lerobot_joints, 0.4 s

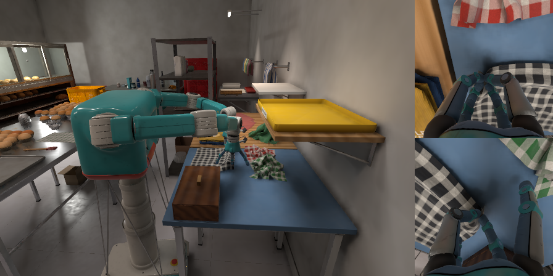R joints 94 13 -93 60 -78 73 -16, 508 10 41, -1 0 -100, -20 -98 0, 0, tips 0 -16 121, 79 0 121, 0 -6 121, -75 0 122. L joints 71 46 -70 85 -102 81 -4, 535 216 34, 7 -1 -100, 56 -83 5, 3, tips 0 9 121, 6 0 123, 0 -8 123, -9 0 123. Torso joints 405. Base. Camera 327 -928 567, 6 92 -38, 100 -7 -2
{"right_j1.pos": 94.3, "right_j2.pos": 13.5, "right_j3.pos": -93.4, "right_j4.pos": 59.9, "right_j5.pos": -78.1, "right_j6.pos": 73.0, "right_j7.pos": -15.9, "right_grip.pos": 0, "right_thumb_x.pos": 0.0, "right_thumb_y.pos": -15.8, "right_thumb_z.pos": 120.7, "right_index_x.pos": 78.5, "right_index_y.pos": 0.0, "right_index_z.pos": 120.9, "right_middle_x.pos": 0.0, "right_middle_y.pos": -5.6, "right_middle_z.pos": 120.5, "right_ring_x.pos": -75.4, "right_ring_y.pos": 0.0, "right_ring_z.pos": 121.7, "left_j1.pos": 71.0, "left_j2.pos": 46.4, "left_j3.pos": -69.7, "left_j4.pos": 84.9, "left_j5.pos": -101.6, "left_j6.pos": 80.7, "left_j7.pos": -3.8, "left_grip.pos": 3, "left_thumb_x.pos": 0.0, "left_thumb_y.pos": 8.8, "left_thumb_z.pos": 121.1, "left_index_x.pos": 6.5, "left_index_y.pos": 0.0, "left_index_z.pos": 122.8, "left_middle_x.pos": 0.0, "left_middle_y.pos": -7.9, "left_middle_z.pos": 122.8, "left_ring_x.pos": -8.5, "left_ring_y.pos": 0.0, "left_ring_z.pos": 123.2, "t1.pos": 404.6, "forward.pos": 0.0, "left.pos": 0.0, "turn_left.pos": 0.0}

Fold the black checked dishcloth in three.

{"right_j1.pos": 92.2, "right_j2.pos": 10.1, "right_j3.pos": -93.6, "right_j4.pos": 50.9, "right_j5.pos": -78.5, "right_j6.pos": 72.9, "right_j7.pos": -23.0, "right_grip.pos": 0, "right_thumb_x.pos": 0.0, "right_thumb_y.pos": 9.7, "right_thumb_z.pos": 102.9, "right_index_x.pos": 78.2, "right_index_y.pos": 0.0, "right_index_z.pos": 121.1, "right_middle_x.pos": 0.0, "right_middle_y.pos": -38.1, "right_middle_z.pos": 84.4, "right_ring_x.pos": -75.0, "right_ring_y.pos": 0.0, "right_ring_z.pos": 121.8, "left_j1.pos": 72.0, "left_j2.pos": 41.1, "left_j3.pos": -70.4, "left_j4.pos": 73.8, "left_j5.pos": -99.0, "left_j6.pos": 82.5, "left_j7.pos": -9.5, "left_grip.pos": 0, "left_thumb_x.pos": 0.0, "left_thumb_y.pos": -17.2, "left_thumb_z.pos": 99.6, "left_index_x.pos": -30.8, "left_index_y.pos": 0.0, "left_index_z.pos": 83.6, "left_middle_x.pos": 0.0, "left_middle_y.pos": 31.0, "left_middle_z.pos": 83.9, "left_ring_x.pos": 32.5, "left_ring_y.pos": 0.0, "left_ring_z.pos": 81.7, "t1.pos": 404.6, "forward.pos": 0.0, "left.pos": 0.0, "turn_left.pos": 0.0}
